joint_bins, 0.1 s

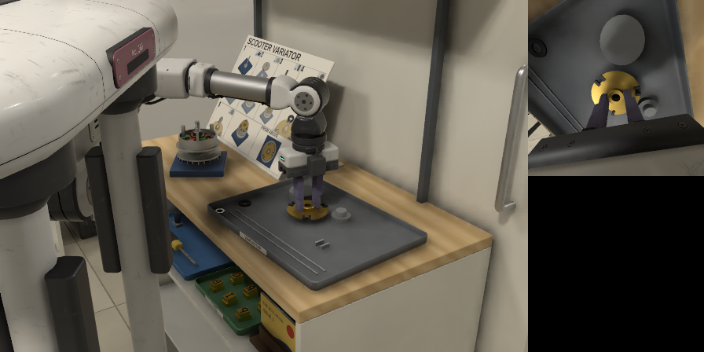R joints -2 103 90 108 78 86 47, 524 -382 32, 0 -1 -100, 45 -89 0, 27. Torso joints 562. Base. Camera -541 -380 558, 91 8 -40, 8 -100 -1

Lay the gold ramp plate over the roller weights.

122 131 124 124 124 132 133 39 128 128 128 128
